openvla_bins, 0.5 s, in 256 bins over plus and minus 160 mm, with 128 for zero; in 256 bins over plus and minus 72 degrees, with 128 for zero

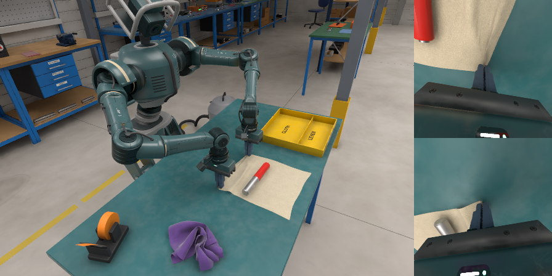R 51 178 991, 6 85 52, -82 -26 51, 2. L 186 66 1156, 6 85 52, -82 -26 52, 2. Base. Camera 693, -5 -85 -53

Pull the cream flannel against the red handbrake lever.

113 116 133 128 128 128 9 113 117 133 128 128 128 8 128 128 128
